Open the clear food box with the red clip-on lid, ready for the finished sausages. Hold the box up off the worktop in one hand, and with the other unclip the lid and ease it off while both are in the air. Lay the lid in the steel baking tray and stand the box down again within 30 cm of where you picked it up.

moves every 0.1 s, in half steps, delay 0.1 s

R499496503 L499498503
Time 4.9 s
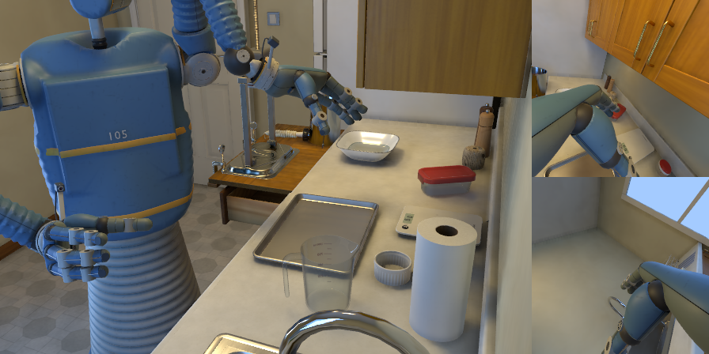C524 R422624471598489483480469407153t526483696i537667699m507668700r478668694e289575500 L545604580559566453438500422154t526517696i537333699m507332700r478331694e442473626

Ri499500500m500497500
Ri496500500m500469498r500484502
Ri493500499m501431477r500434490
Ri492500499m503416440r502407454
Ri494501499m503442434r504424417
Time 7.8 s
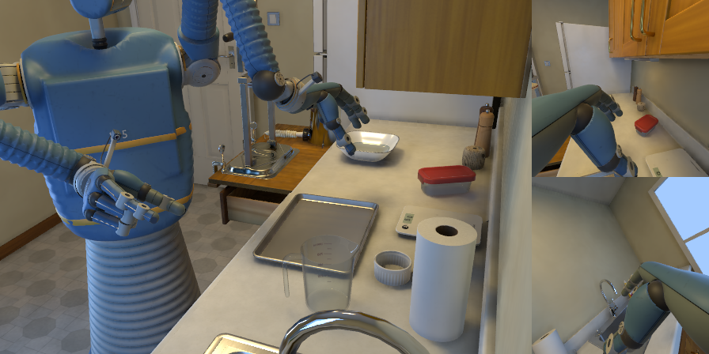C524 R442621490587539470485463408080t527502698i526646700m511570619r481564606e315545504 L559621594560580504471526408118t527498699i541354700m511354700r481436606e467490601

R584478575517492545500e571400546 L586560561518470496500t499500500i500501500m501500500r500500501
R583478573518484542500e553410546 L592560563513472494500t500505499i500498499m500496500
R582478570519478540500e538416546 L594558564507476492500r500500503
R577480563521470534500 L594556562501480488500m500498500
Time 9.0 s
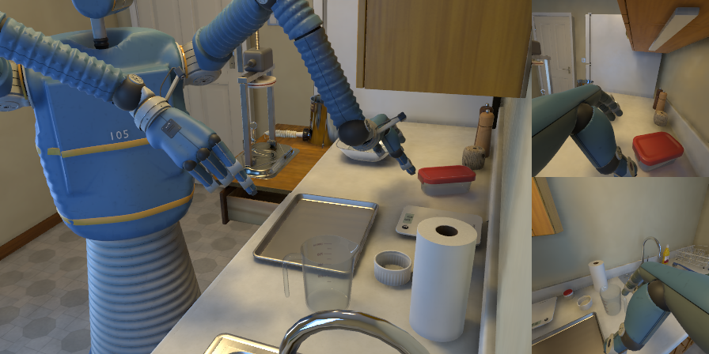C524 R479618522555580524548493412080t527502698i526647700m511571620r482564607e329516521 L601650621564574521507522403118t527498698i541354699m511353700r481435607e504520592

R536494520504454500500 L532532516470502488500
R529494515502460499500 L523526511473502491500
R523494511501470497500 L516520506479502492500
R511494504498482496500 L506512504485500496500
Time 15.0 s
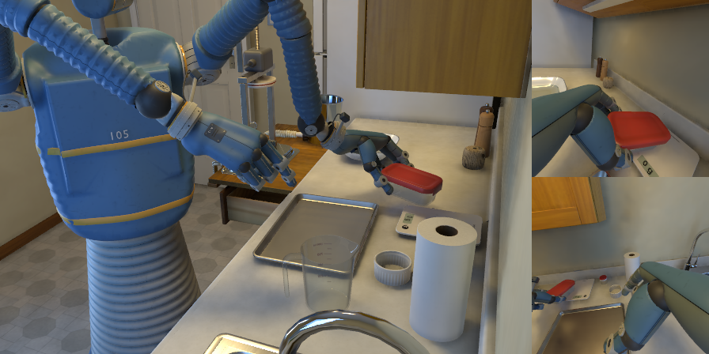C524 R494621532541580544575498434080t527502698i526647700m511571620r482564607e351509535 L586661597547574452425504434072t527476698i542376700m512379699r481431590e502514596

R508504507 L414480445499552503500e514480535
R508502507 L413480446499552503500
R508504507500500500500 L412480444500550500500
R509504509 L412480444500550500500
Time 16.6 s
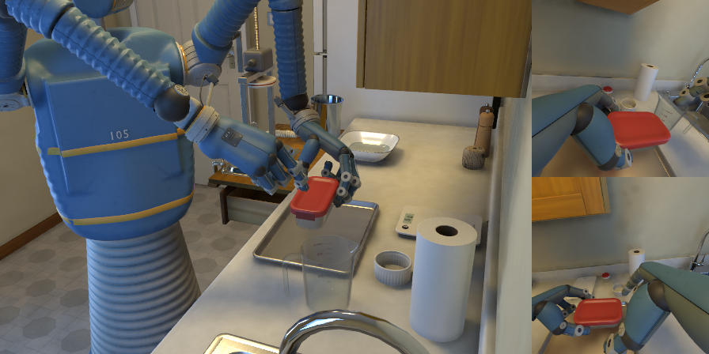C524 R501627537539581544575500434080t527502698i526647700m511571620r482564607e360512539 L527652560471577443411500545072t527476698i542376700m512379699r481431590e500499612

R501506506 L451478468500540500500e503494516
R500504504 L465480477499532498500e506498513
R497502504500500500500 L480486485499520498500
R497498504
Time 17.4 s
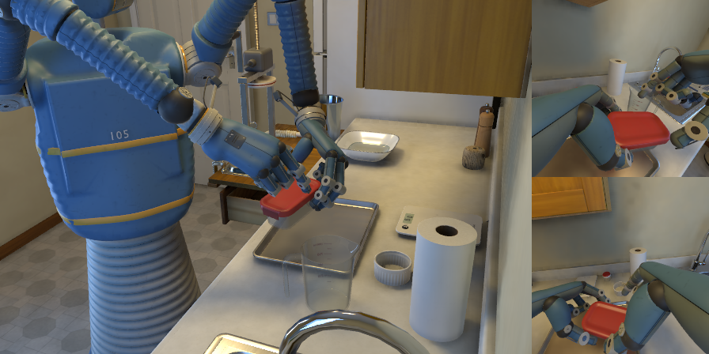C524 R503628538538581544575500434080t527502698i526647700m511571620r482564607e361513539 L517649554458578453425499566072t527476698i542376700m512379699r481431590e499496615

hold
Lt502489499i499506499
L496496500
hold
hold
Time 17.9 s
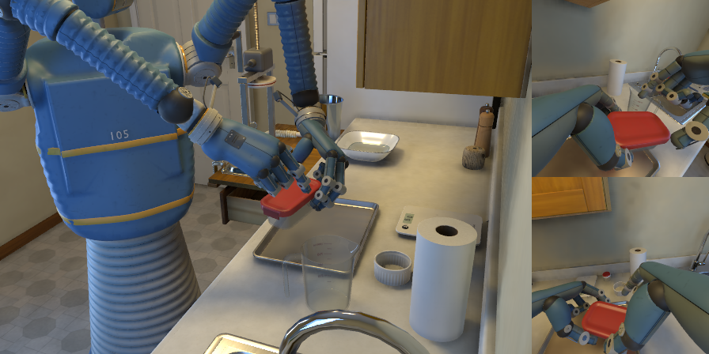C524 R502628538538581544575500434080t527502698i526647700m511571620r482564607e361513539 L517649554458578453425499566072t527476698i541377700m511379699r481431590e499497615

hold
R502520510503500501500
R510542517
R516562525505500502500
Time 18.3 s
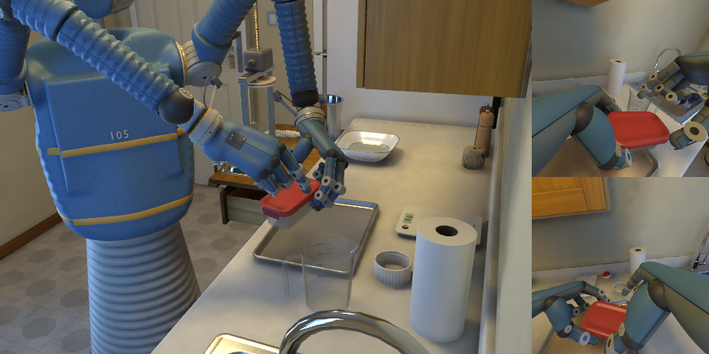C524 R503631539538581545575501434080t527502698i526647700m511571620r482564607e363515539 L517649554458578453425499566072t527476698i541377700m511379699r481431590e499496615

R518564529t500504500i500496500
R516550525502500499500t500512500i500488500
R512536521t500512500i500488500
R504518514t500511500i500488500
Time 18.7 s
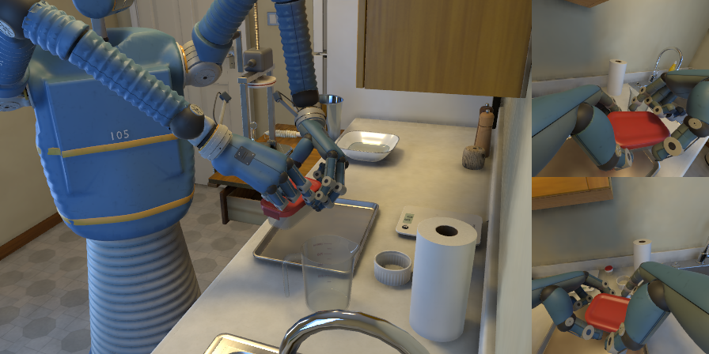C524 R507641543537581546576503435065t527512698i526637700m511571620r482564607e366524534 L517649554458578453425499566072t527476698i541377700m511379699r481431590e499496615

Rt500510500i500501500
R496500506t500501500i500498500r500500499
Rt501505500i501491500m500499497r500501497
Rt501509500i502484500m500499495r500500495
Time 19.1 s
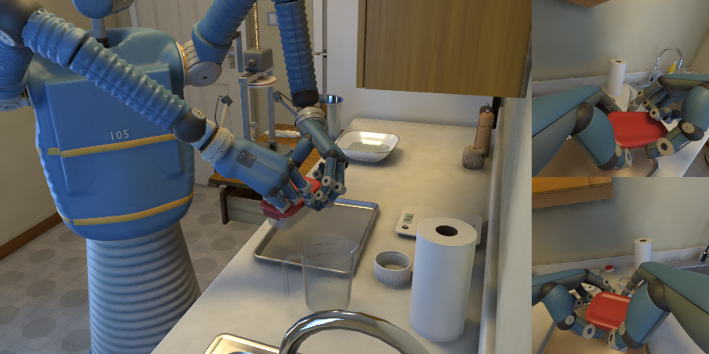C524 R507642543537581546575503434061t526516698i526635700m511570619r482565606e366526532 L517649554458578453425499566072t527476698i541377700m511379699r481431590e499496615

Rt501513500i502484500m500499495r500500495
Rt501515499i502483499m500500495r500500495
Rm500500495r500500495
Rm500500495r500501495
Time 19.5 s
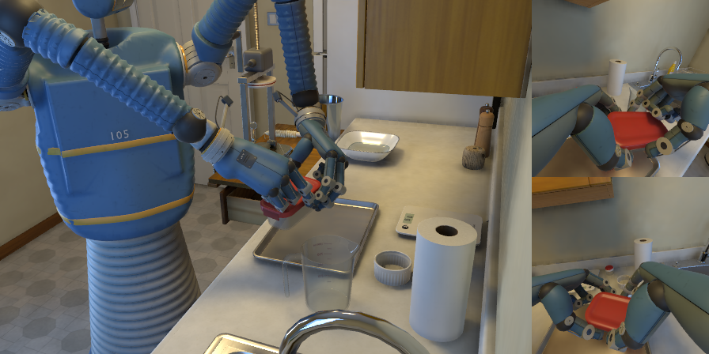C524 R507642543537581546575503434060t527516698i527633700m511570612r482565599e366526532 L517649554458578453425499566072t527476698i541377700m511379699r481431590e499497615

Ri501484499m500500495r500501496
Rm500500495r500501496 Lt501485498i499507499m500505499
Rm500500495r500501496
R495492503m500501496r500501496 Lm500506499
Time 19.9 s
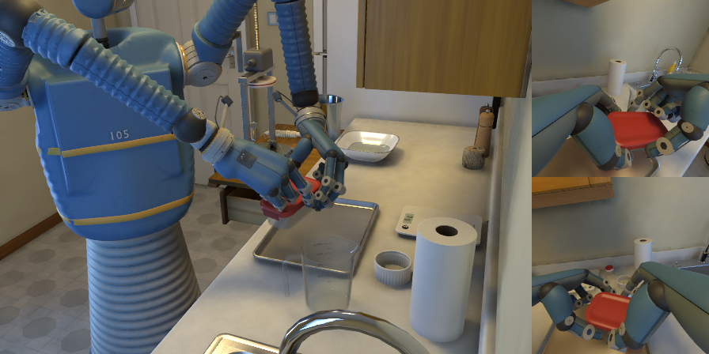C524 R507642543537581546575503434060t527516698i526633700m511570605r482566593e366526532 L517649554458578453425499566072t526476698i541377699m511379699r481431590e499497615

R494482501
R492468497m500502498r500502498
R488460494
R484456490
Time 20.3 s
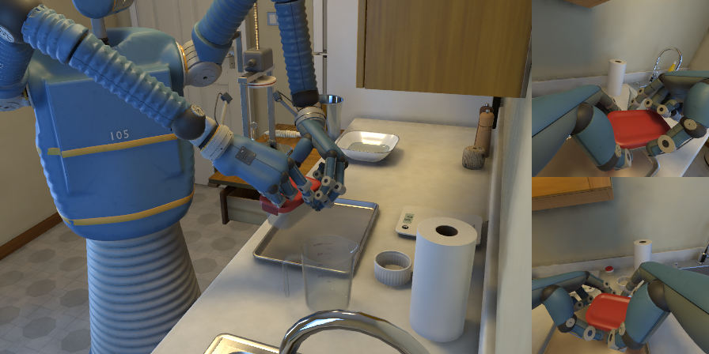C524 R507638543537580546575502434061t527516698i526633700m511572602r482569590e365522535 L517649554458577453425499566071t526475698i541377699m511379699r481431590e499496615

R481458483
R476462478e512462543
R475470474
R477476480
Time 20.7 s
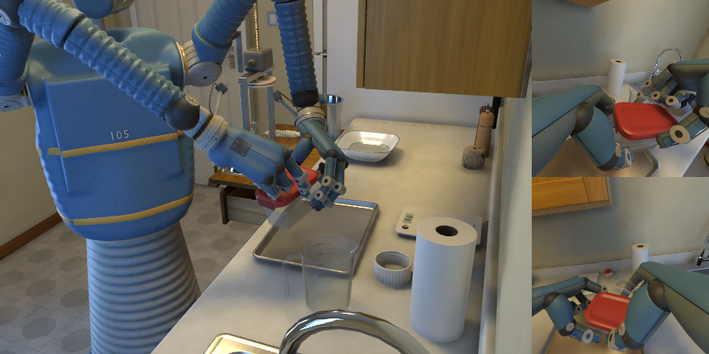C524 R504632540537581546575502434061t527516698i526633699m511572602r482569590e364517538 L517649554458577453425499566071t527475698i540377699m512379699r481431590e499496615

hold
hold
hold
hold
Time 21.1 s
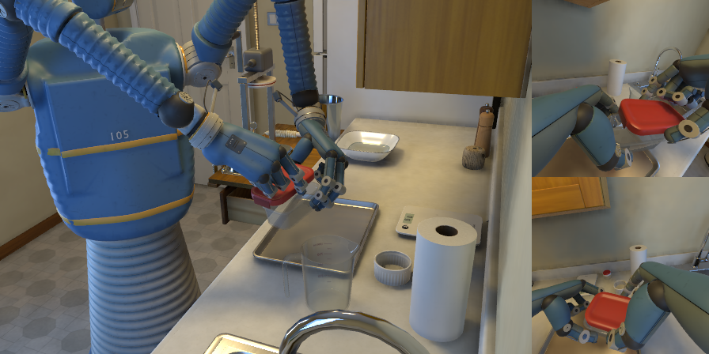C524 R503630538537580546576503435061t527516698i526633699m511572602r482569590e363513541 L517649554458578453425499566071t527475698i541377699m512379699r481431590e499497615

hold
R495500503 L518498509
R494504507 L540500519500496500500
R496508511500502500500 L558502528498486501500
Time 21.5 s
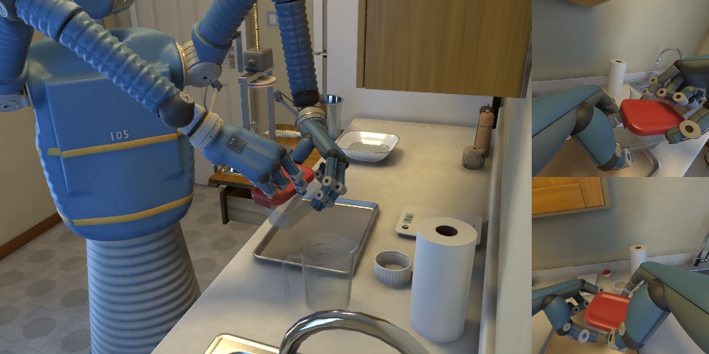C524 R502630538537581546575503434061t527516698i526633699m511572602r482569590e363514541 L520649555458578453425499566071t527475698i541377699m512379699r481431590e500497616

R498510514498504501500 L564502536497472499500
R499514516 L569502543497462499500
R500516518499504503500 L573504547497454499500e514516487
R502520519499504503500 L578506552497452499500e516520483
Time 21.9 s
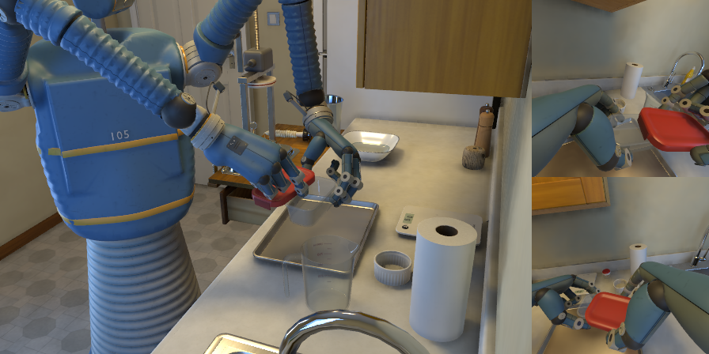C524 R503633540537581545574503433061t527516698i526633699m511572602r482569590e363516538 L533650561468577445414500550071t527475698i540377699m512379699r481431590e504498619

R507520519497506504500 L584508555499450498500
R509524520496506502500 L586510561499452498500
R510526522496506502500 L588510564499452498500
R513528523496506502500 L592510567496452497500
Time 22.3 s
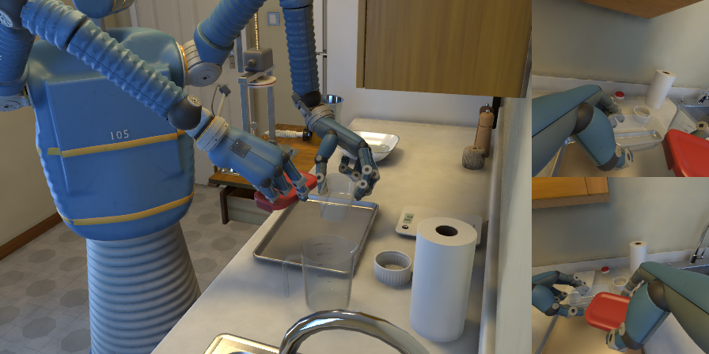C524 R505637543537583542572503430061t527516698i526633699m511572602r482569590e365519537 L549652571485576437403500524071t527475698i540377699m512379699r481431590e506501618

R513528523496506502500e533534500 L592510567496450497500
R516530524496506502500e534536502 L593512569498450496500
R516532524498506501500e537538503 L593512569499450498500
R516534524498506501500e538538506 L590512568499450498500
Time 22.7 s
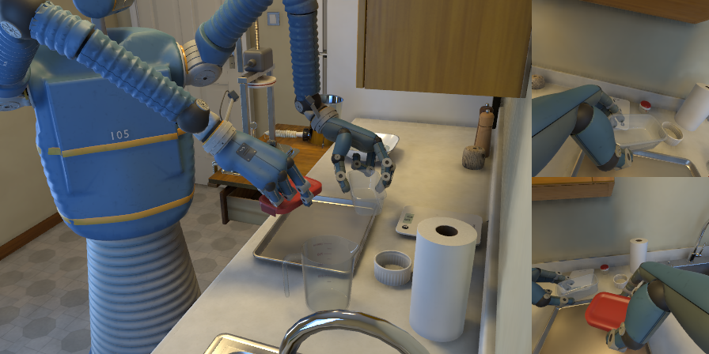C524 R508642546538584539569502428061t527516698i526633699m511572602r482569590e368523536 L564654580502575434400502499071t527475698i540377699m512379699r481431590e510504618

R516534524498506501500e542538509 L588512569499450498500
R517534523496506502500e542540509 L588514569499450498500t500485499i500507499
R517538523497506504500e538548502 L587512567498450496500
R518538525496506502500e534560493 L585514566499450498500
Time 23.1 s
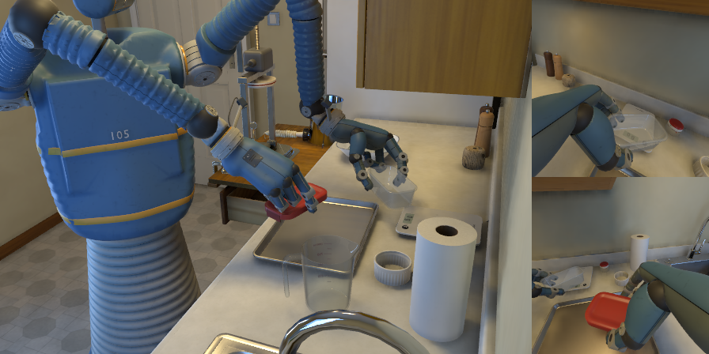C524 R512649550538585536567503425061t527516698i526633699m511572602r482569590e374530537 L582657594523574436405501467071t526475698i541377699m512379699r481431590e513509615

R517538523496506502500e528570484 L581514563499450498500
R517538521496504502500e525576482 L577514559499450498500
R517540521496506502500e525580482 L573514556500450496500
R516540519e525584482 L568514554500448496500
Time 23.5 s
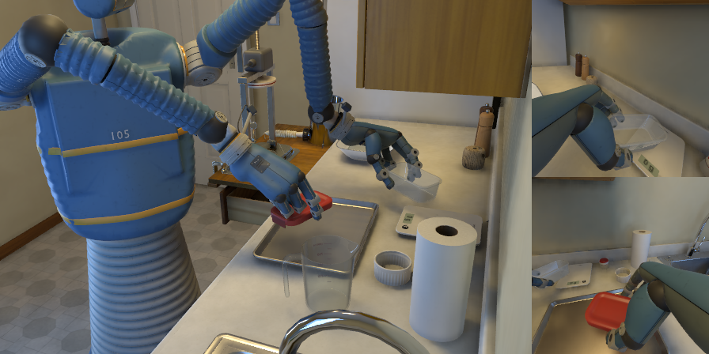C524 R515656552537587534564502424061t527516698i526633699m511572602r482569590e376537534 L596660603538573443416501445071t526475698i541377699m512379699r481431590e514512612

R516540519498506501500e524586484 L564514551501448497500
R513540518498506501500e520586486 L560516547499450498500
R513540518498506501500e518592487 L555516540499450498500
R511540515e516592488 L547516538499450498500
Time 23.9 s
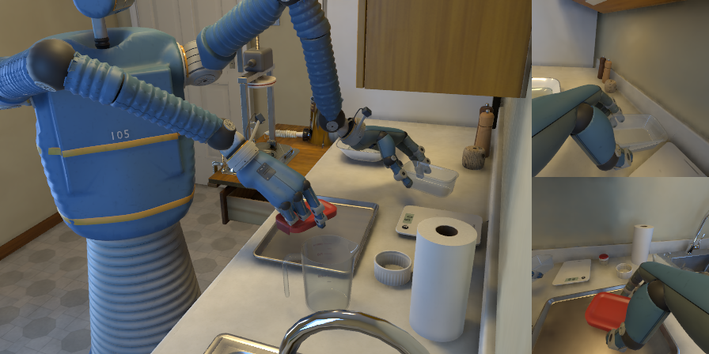C524 R518664556537588531561502421061t527516698i526633699m511572602r482569590e379553530 L610664614555572458439501421071t526475698i541377699m512379699r481431590e512521600

R509542514e517580494 L540516532499450498500
R507540510e515564499 L532516525501452497500
R504536509e513564498 L524516517501456497500e413632358
R503530505e507564497 L515514508501464497500e409638368
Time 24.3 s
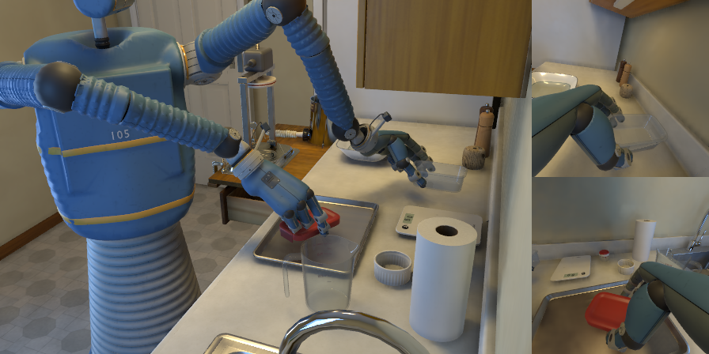C524 R520672557537588531561502421061t527516698i526633699m511572602r482569590e381564529 L617667621565571475464500407071t526475698i541377699m512379699r481431590e503533583

R500524504e505560496 L506510499499474498500e423624397
R499522503e507546501 L503510496499484498500
R498520505e508540503 L500510500
R498516505 L498508505
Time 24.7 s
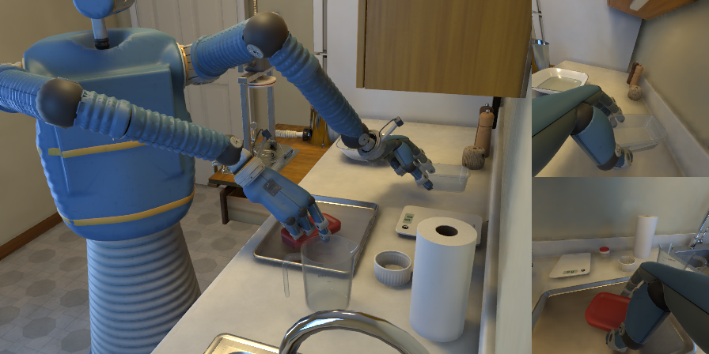C524 R521676558537588531561502421061t527516698i526633699m511572602r482569590e381571528 L619670620568571482476499403071t526475698i541377699m512379699r481431590e493547570

Rt499512500i501488500
R496500502t500504500i501496500
Rt500499500i500501500
R496496500t501498500i500502500
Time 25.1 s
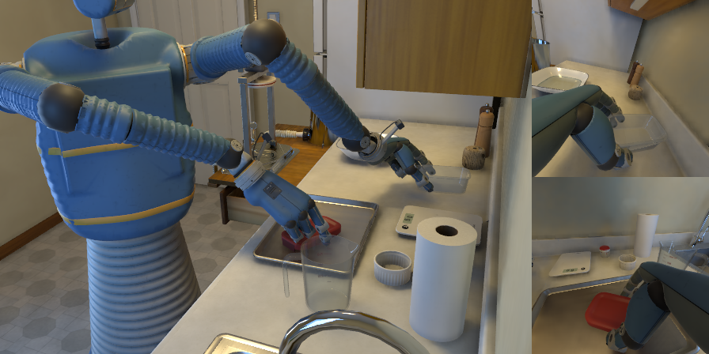C524 R521678558537588531561502421063t527514698i527634700m511572602r482569590e381573528 L619671621568571483476500403071t526475698i541377699m512379699r481431590e493548569

Rt501497500i500503500 L495496504
Rt500496500i500504500
Rt500489500i500511500m500498508r500497507
Rm500499509r500498508
Rt500494500m500500510r500498509
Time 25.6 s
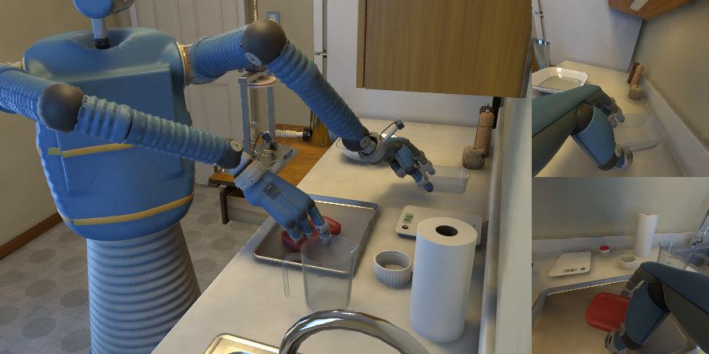C524 R521677558537588531561502421075t527506698i526644700m511570607r482567594e381573528 L619671621568571483476500403071t526475698i541377699m512379699r481431590e493549569

Rm500500509r500499509
Rm500499508r500498508
Rr500499505
hold
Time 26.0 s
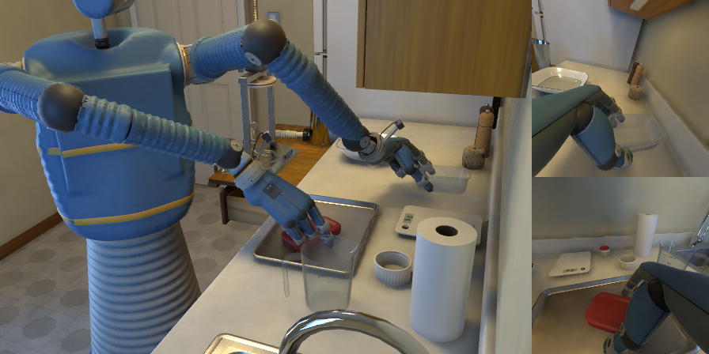C524 R521677558537588531561502421080t527502698i526647700m511570618r482564605e381573528 L619671621568571483476500403071t526475698i541377699m512379699r481431590e493549569

hold
hold
Lt502485498
Rm500500501 L494494507
R496494500
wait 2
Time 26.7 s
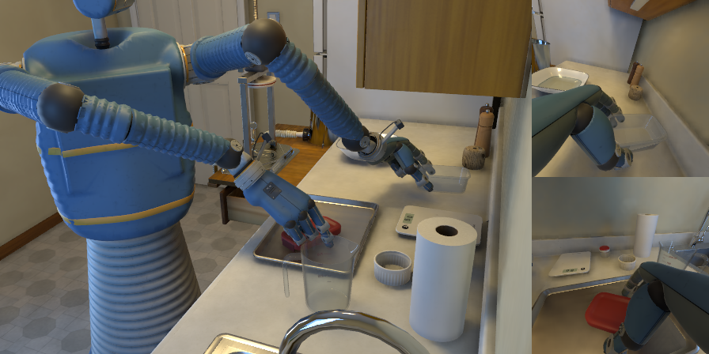C524 R521677558537588531561502421080t527502698i526647700m511570620r482564606e380573528 L619670621568571483476500403071t526475698i541377699m512379699r481431590e493548569

hold
hold
R493480499 L496514506
R487458495 L497530508
R478428486 L497540508
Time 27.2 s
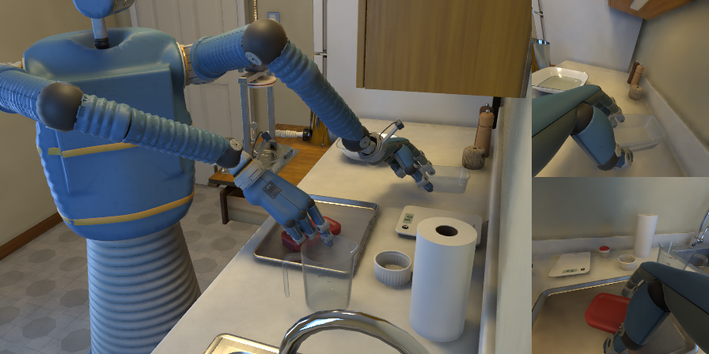C524 R520675557538587530561502420080t527502698i526647700m511570620r482564606e380571527 L619673621568571483476500403071t527475698i541377699m512379699r481431590e494550570

R468410480t500496500i500504500 L496532506499502498500
R461402474t500488500i500513500e462434480 L495518504
R459402473i500510501 Lt501489499i500506499m500505499
R461412474t500493500i500506500 Lt500496500i500502500m500501500
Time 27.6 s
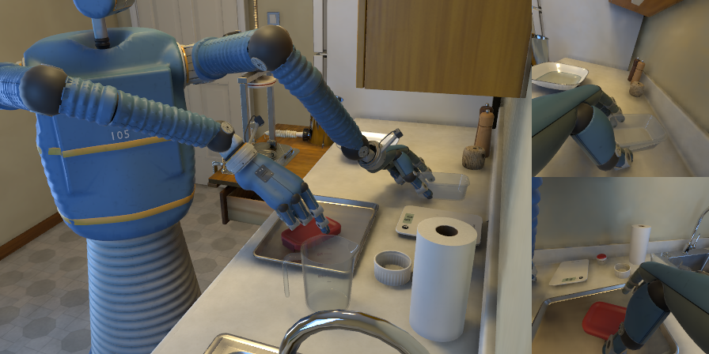C524 R515660553538587530560501420097t527492698i526659700m511570620r482564606e373559523 L619677621569570482475501403071t527475698i541377699m512379699r481431590e497552570

R467424478 Lt500501500i500499500m500499500
R474440482 Lt500502500i500498500m499498500
R479452488 Lt500503500i500496500m499496500
R486468493 Lt500503500i500495500m499495501
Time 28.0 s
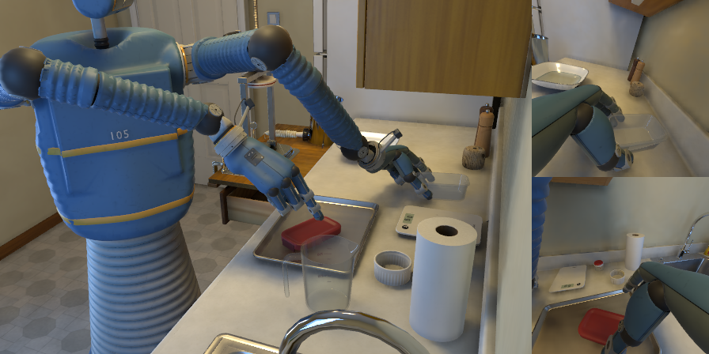C524 R511649549538587530560501420099t526490698i526659700m511570620r482564606e367550521 L619677621569570482475500403076t526478698i541375699m512378699r481431590e497552570

Lt500511500i500488500m499483501r500503507
Lt500517500i500482500m499472500r500502508
Lt500516500i500484501m498470500r500501509
Lt500509500i500491500m498477499r500501508
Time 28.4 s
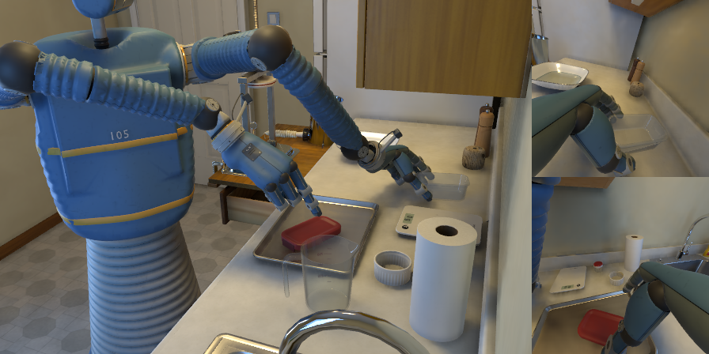C524 R510647549537588531561502421099t526490698i526659700m511570620r482564606e366549521 L619677621569570483475501403108t526492698i541358700m512357699r481434597e497553570

Lm498487499r500502507
Lm498494500r500501505
Lm498499501
L486492507m498502501r500500501
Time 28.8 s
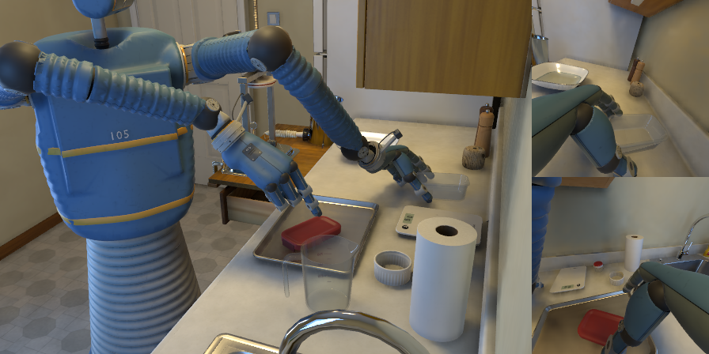C524 R510647549537588531561502421099t526490698i526659700m511570620r482564606e366549521 L619677621569570483475501403124t526498698i541353700m511342698r481435606e497553570

L470482512m498504501
L448462516m499506501
L430436520m500507501
L418418523t500511500i500491500m501495500
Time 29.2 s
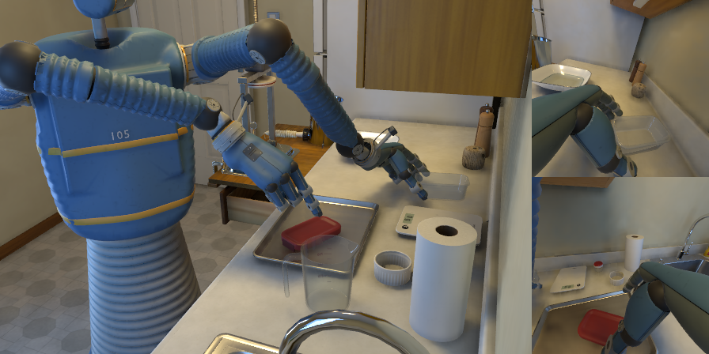C524 R510647549537588531561502421099t526490698i526659700m511570620r482564606e366549521 L613673623569570482475500403121t526498698i541353700m510348700r481435606e495544572

L419410525t500512500m501492500
L427414524i500492500
L437424521i500495500
L447436519e447460496
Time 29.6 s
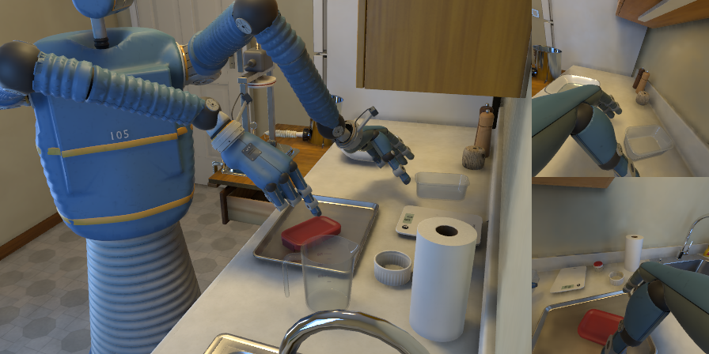C524 R510647549537588531561502421099t526490698i526659700m511570620r482564606e366549521 L600659626569570482474500403143t526510698i542342700m511341700r481435606e487528575

L456448514e452474492
L468462511e464490490
Le480502490
hold
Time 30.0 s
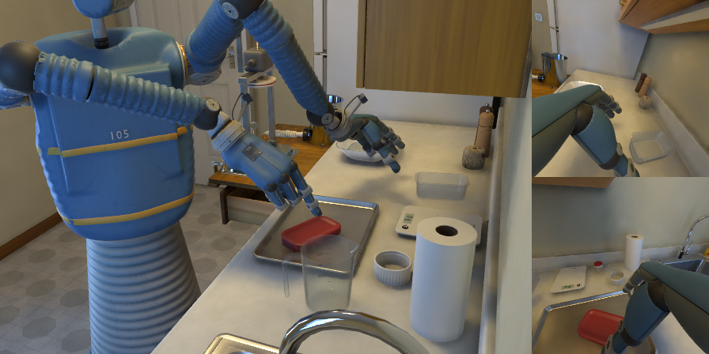C524 R510647549537588531561502421099t526490698i526659700m511570620r482564606e366549521 L594652627568571482475500403143t526510698i542340700m511340700r481435606e481522576

hold
hold
hold
hold
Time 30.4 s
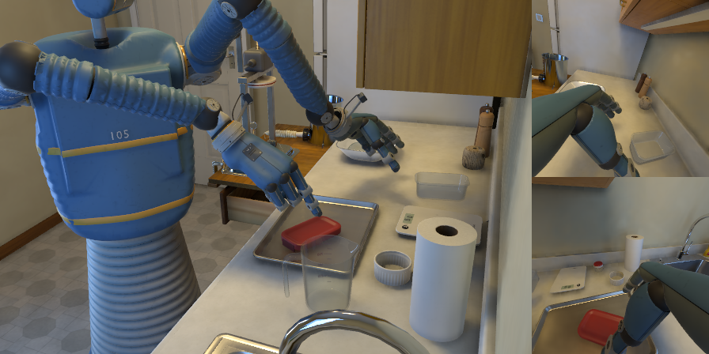C524 R510647549537588531561502421099t526490698i526659700m511570620r482564606e366549521 L594652627568571482475500403143t526510698i542340700m511340700r481435606e481522576

hold
hold
L497496504
hold
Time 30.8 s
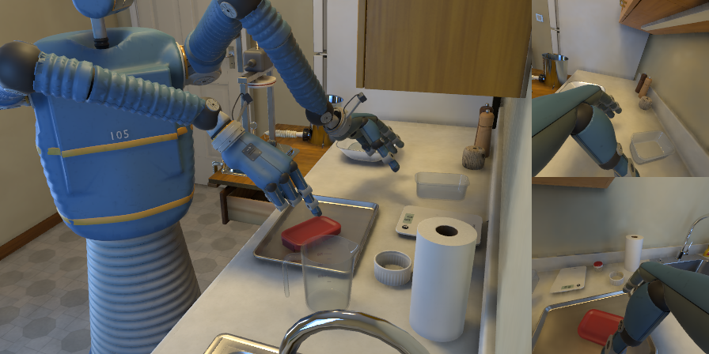C524 R510647549537588531561502421099t526490698i526659700m511570620r482564606e366549521 L594652627568571482475500403143t526510698i542340700m511340700r481435606e480522576

hold
hold
hold
hold
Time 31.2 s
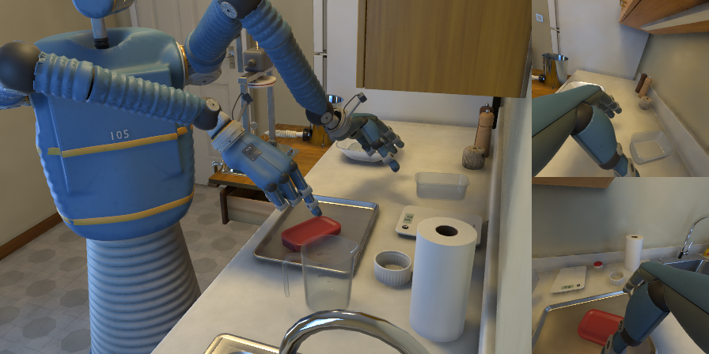C524 R510647549537588531561502421099t526490698i526659700m511570620r482564606e366549521 L594652627568571482475500403143t526510698i542340700m511340700r481435606e481522576

done
